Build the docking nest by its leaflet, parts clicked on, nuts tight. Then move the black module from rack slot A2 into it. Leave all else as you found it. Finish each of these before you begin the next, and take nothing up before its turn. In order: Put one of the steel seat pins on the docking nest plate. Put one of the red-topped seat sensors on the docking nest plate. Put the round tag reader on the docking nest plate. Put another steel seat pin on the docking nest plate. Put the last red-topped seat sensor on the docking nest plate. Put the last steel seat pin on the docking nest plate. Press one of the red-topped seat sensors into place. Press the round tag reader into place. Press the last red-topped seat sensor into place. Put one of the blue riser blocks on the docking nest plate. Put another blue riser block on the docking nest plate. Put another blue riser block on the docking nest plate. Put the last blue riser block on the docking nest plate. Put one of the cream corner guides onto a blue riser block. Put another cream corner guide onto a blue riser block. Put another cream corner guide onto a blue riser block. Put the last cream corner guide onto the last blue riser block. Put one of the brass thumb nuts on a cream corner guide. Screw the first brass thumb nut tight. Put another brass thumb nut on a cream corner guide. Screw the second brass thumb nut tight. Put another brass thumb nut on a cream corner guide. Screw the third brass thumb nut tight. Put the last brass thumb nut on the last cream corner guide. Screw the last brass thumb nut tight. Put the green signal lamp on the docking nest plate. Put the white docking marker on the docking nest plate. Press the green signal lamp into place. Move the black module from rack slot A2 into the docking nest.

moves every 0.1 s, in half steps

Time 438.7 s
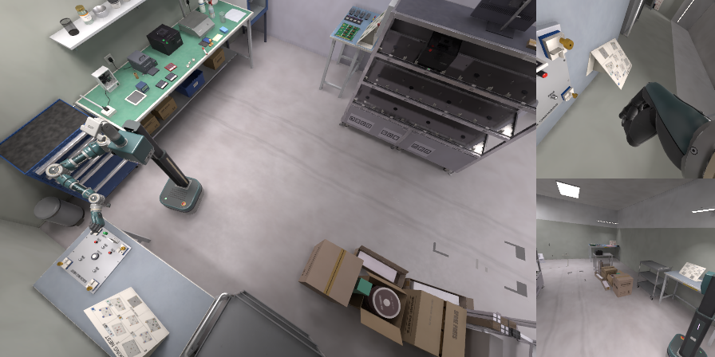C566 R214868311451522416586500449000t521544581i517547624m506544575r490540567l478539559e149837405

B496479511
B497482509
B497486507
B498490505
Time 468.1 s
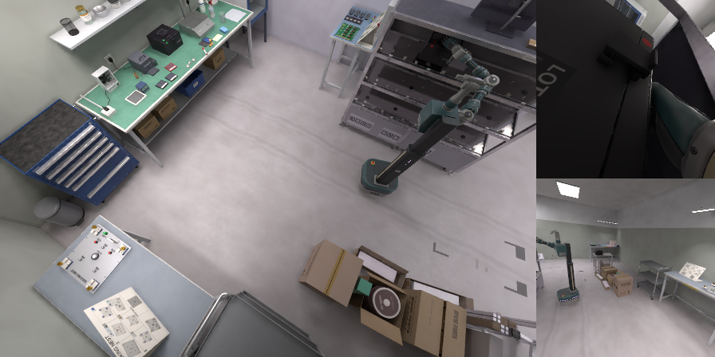C566 R897807727551509586415492552039t523532622i528600624m504570623r487581622l472582609e935815604

R496490496
hold
R492490490
R486490479
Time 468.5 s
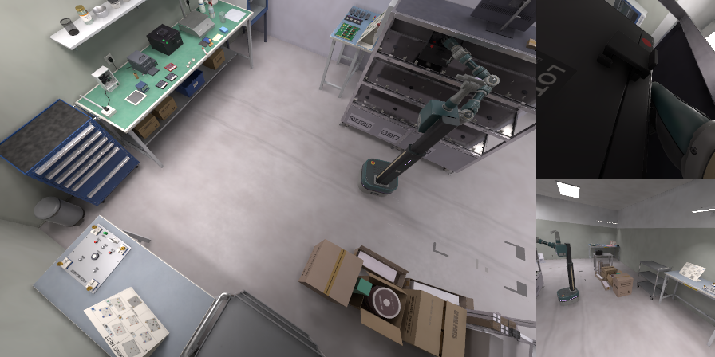C566 R896807727551509586415492552039t523532622i528600624m504570623r487581622l472582609e935815604

R480488466
R472488453t497535483i493461498e512498489
R464486444504498501500t498535483i492461498
R460486434
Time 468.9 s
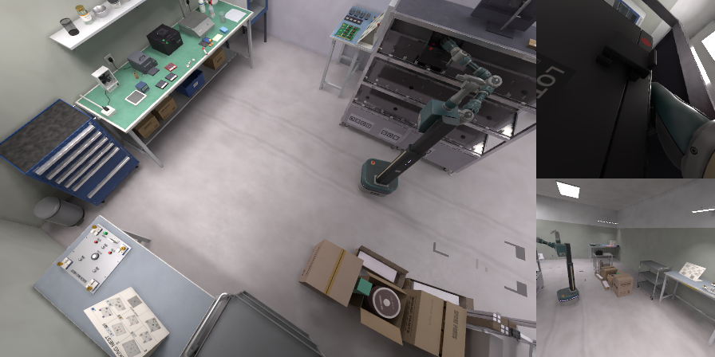C566 R891807718550509586414492551039t522532622i529600624m504570623r487581622l472582609e938814601

R452486425504498501500
R449486416
R444486410504498501500e512490484
R444486407e508484483
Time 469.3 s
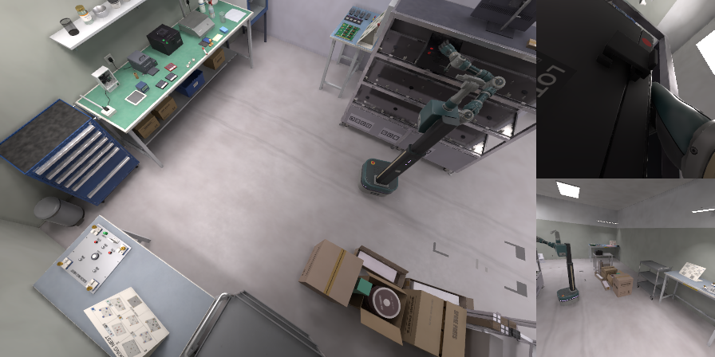C566 R881806702549509587414491550039t522532622i529600624m504570623r487581622l472582609e941812598

R446488411
R449488416503500503500
R455488427
R461488436
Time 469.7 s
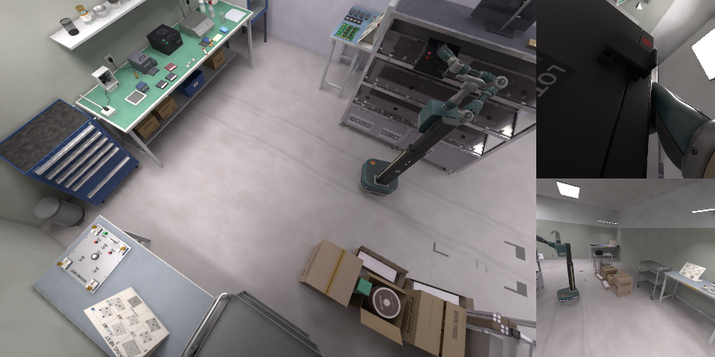C566 R872806687548510587413490549039t523532622i529600624m504570623r487581622l472582609e941809595

R469490448504500501500
R474490458e497488497
R482490473
R489490485
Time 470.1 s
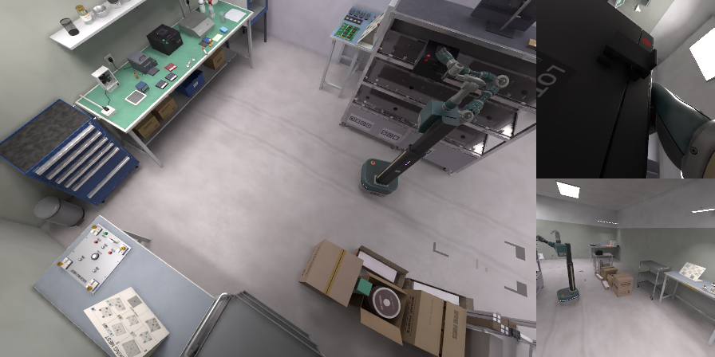C566 R867805679548510587413490549039t523532622i529600624m504570623r487581622l472582609e940806595

hold
hold
hold
hold
hold
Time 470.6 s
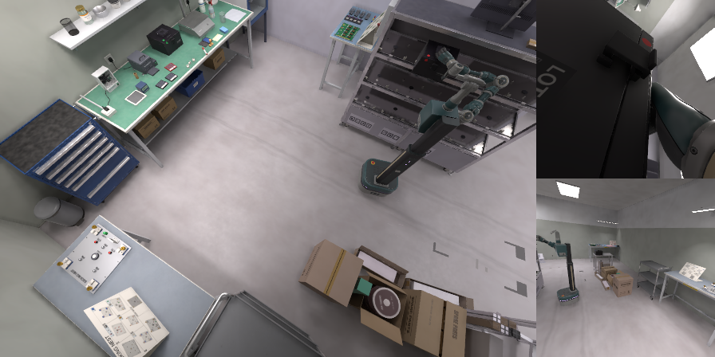C566 R867805679548510587413490549039t523532622i529600624m504570623r487581622l472582609e940806595

R495490493
hold
hold
hold
B499500500
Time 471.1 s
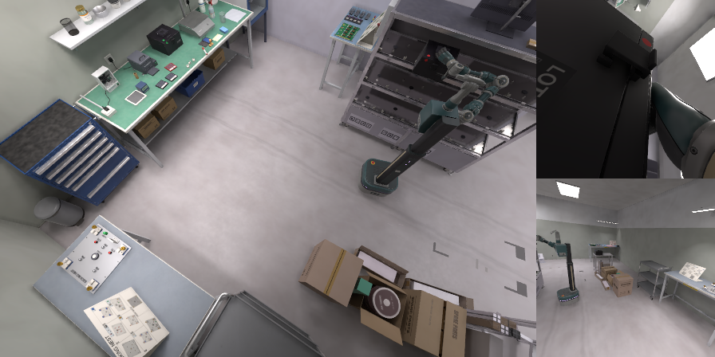C566 R867805678548510587413490549039t523532622i529600624m504570623r487581622l472582609e940806595

B493502500
R496490496 B482505500
B468509500
R488486486506498500500 B455512501
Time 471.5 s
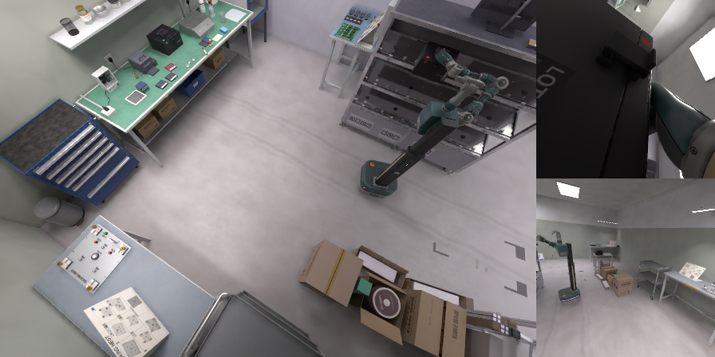C566 R865805674548510587414490549039t522532622i529600624m504570623r487581622l472582609e937805589

B445515501
B438516501
B435517501
B435517501
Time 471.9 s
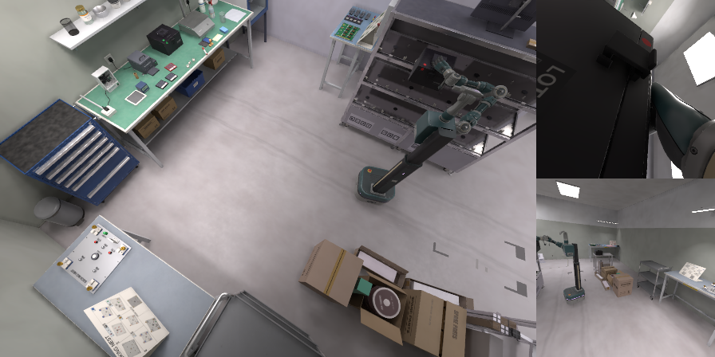C566 R849805648547510588413490548039t522532622i529600624m504570623r487581622l472582609e925805568

B438517501
B444515500
B452513500
B463510500
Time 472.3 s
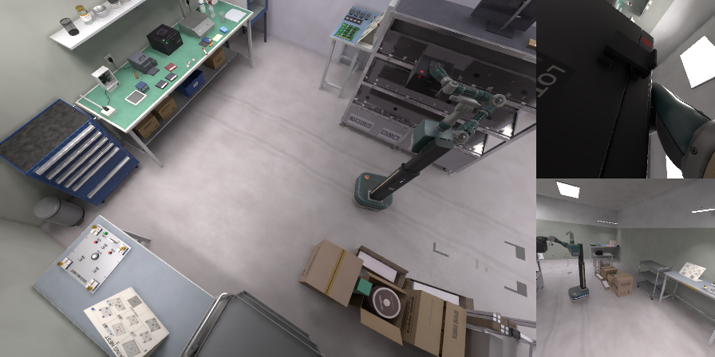C566 R838805628547510588413490548039t523532622i529600624m504570623r487581622l472582609e913806547

B475507501
B489503501
B499503502
B505507506
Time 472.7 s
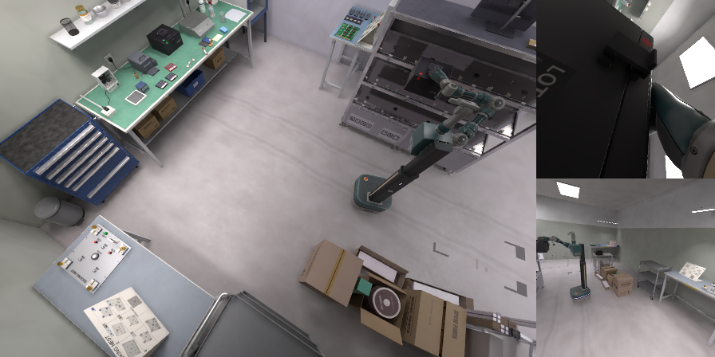C566 R836805625547510588413490548039t522532622i529600624m504570623r487581622l472582609e910806541

B507514512
B508521518
B510527523
B512533528
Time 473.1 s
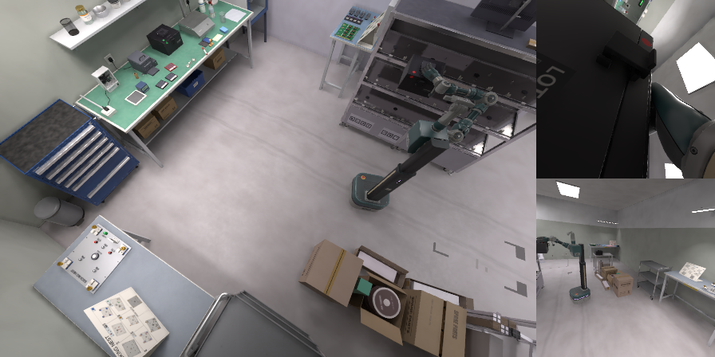C566 R820805631542510590410490543039t522532622i529600624m504570623r487581622l472582609e900806551

B514538532
B516543537
B518548541
B520553545
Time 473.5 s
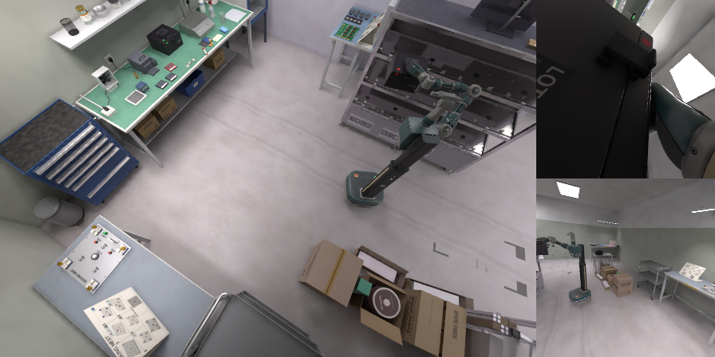C566 R789805642532510594406490533039t522532622i529600624m504570623r487581622l472582609e878806569

B522558548
B523562552
B523565555
B524567558
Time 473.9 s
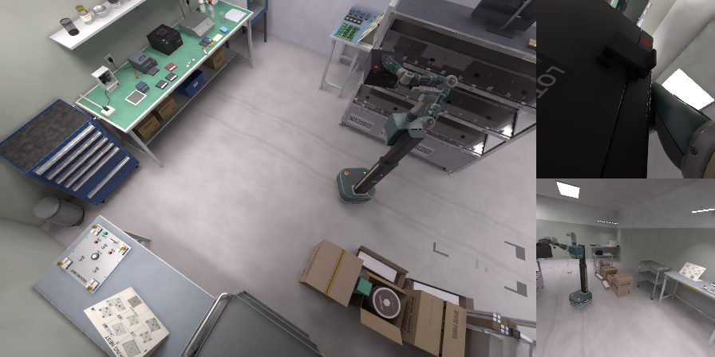C566 R742805652518510598402490519039t522532622i529600624m504570623r487581622l472582609e843806592

B525570559
B526572561
R498492496 B526574562
B526574563
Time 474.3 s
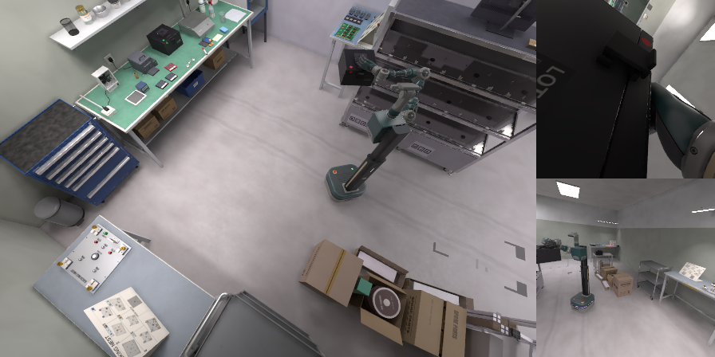C566 R688805654501510599401490502039t522532622i529600624m504570623r487581622l472582609e798806612

B527574562
B527574562
B526573562
B525572561
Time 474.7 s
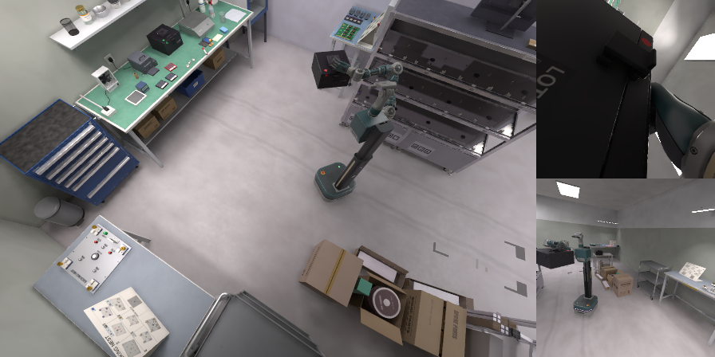C566 R633805646484510598402490485039t522532622i529600624m504570623r487581622l472582609e749806624

B525569559
B525567556
B524564554
B522560551
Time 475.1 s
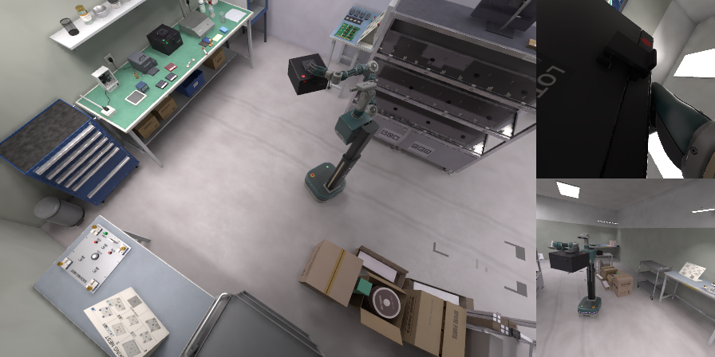C566 R585805631468510594405490469039t522532622i529600624m504570623r487581622l472582609e702806628

B521556548
B519552544
B518547540
R501492496503500503500 B516542535
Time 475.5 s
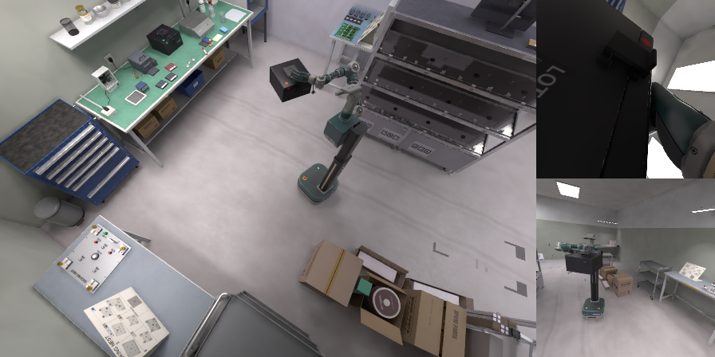C566 R554805616458510590409490459039t522532622i529600624m504570623r487581622l472582609e666806625

B514536531
B512531526
B510525521
B508519516
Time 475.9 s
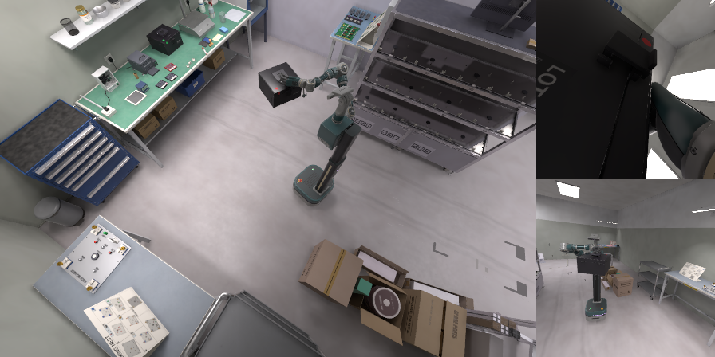C566 R531805603451510587413490452039t522532622i529600624m504570623r487581622l472582609e643806622

B505512511
B503506506
hold
B504500503
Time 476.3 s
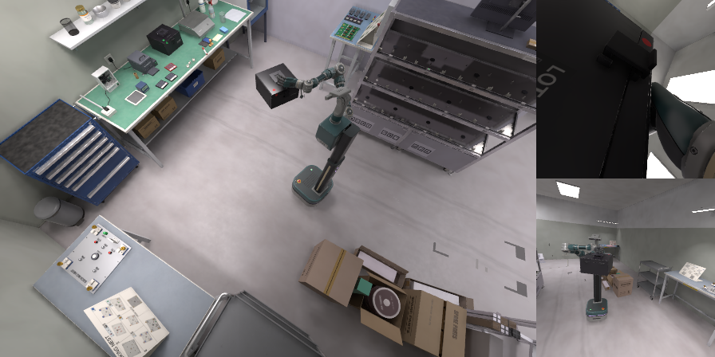C566 R527805600450510586414490450039t522532622i529600624m504570623r487581622l472582609e637806620

B508500506
R498492496 B513502511
B517503514
B521504518
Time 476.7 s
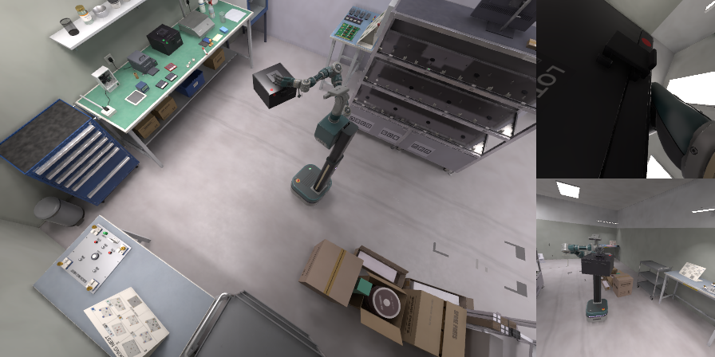C566 R522805601448510585415490448039t522532622i529600624m504570623r487581622l472582609e631806623

B525504521
B528504524
B532504526
B535505529
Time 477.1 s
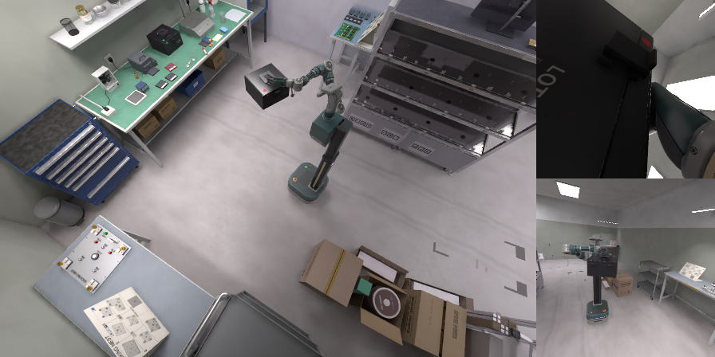C566 R507805599442510581419490443039t522532622i529600624m504570623r487581622l472582609e614806629

B538506532
B541507535
B544508538
B547508540
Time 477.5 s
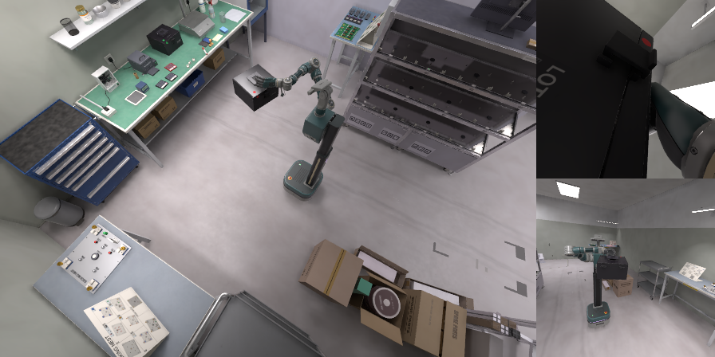C566 R481805595433510574425490434039t522532622i529600624m504570623r487581622l472582609e589806636

B549508542
B552508543
B554509545
B556510546
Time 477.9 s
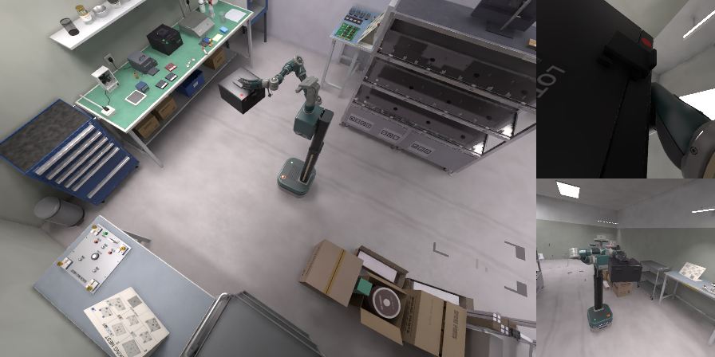C566 R458805589426510566433490427039t522532622i529600624m504570623r487581622l472582609e556806641

B557510548
B558510549
B559510550
B559511551
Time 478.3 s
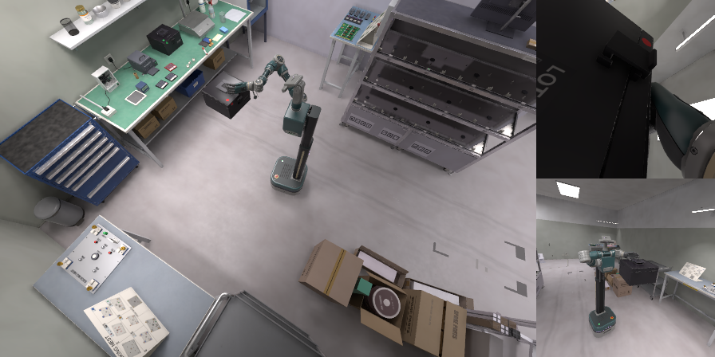C566 R424805575417510554445490417039t522532622i529600624m504570623r487581622l472582609e518806642

B560511551
B560511551
B561510551
B560510551
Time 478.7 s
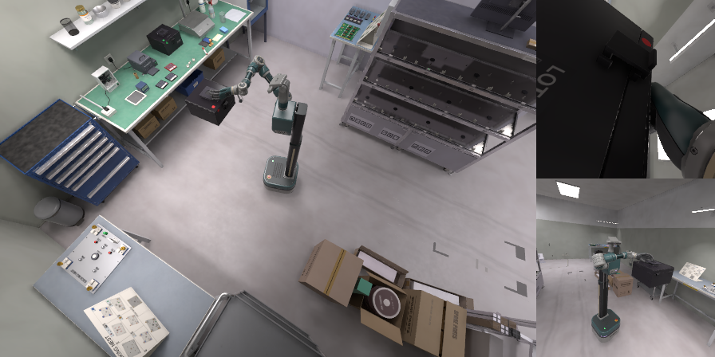C566 R396805558410510542458490410039t522532622i529600624m504570623r487581622l472582609e480806637

B559510550
B558511549
B557510548
B556510547
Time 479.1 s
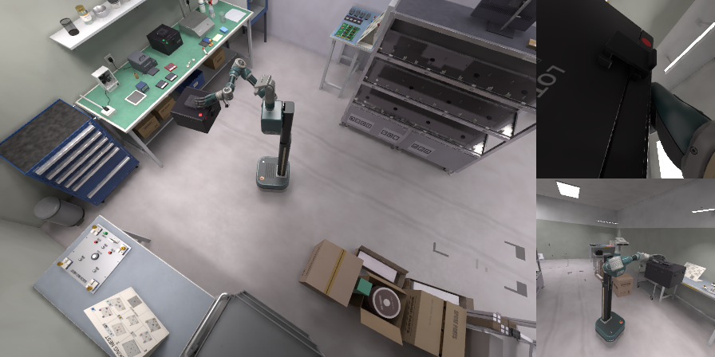C566 R374805540405510530469490406039t522532622i529600624m504570623r487581622l472582609e443806628

B554509546
B552509544
B549508542
B547508539
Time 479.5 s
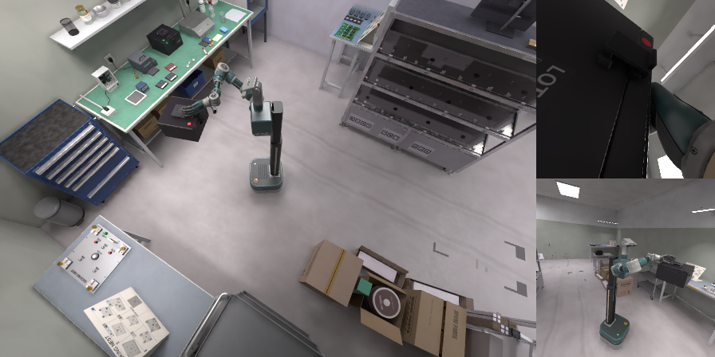C566 R352805517402510517482490402039t522532622i529600624m504570623r487581622l472582609e411806615

B545507537
B542507535
B539506533
B535505530
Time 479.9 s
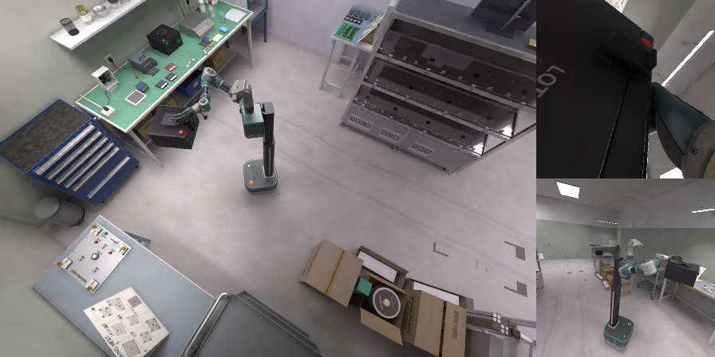C566 R338805499401510507492490401039t522532622i529600624m504570623r487581622l472582609e387806602

B532505527
B528504524
B525504521
B521503518
